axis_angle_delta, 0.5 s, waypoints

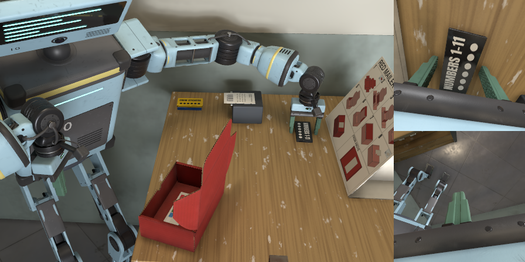R 343 -149 198, 2 -1 -100, 68 -74 2, 0. L 401 718 12, -1 0 -100, -73 -69 1, 76. Base. Camera 1158 -383 917, -64 51 -58, 63 77 -1

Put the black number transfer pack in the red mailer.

right position: 0.0 0.0 0.0; gripper: 0.3
left position: 0.0 0.0 -0.2; rotation: -0.84 0.51 0.18 0.4; gripper: 6.4
base: 0.0 0.0 0.0
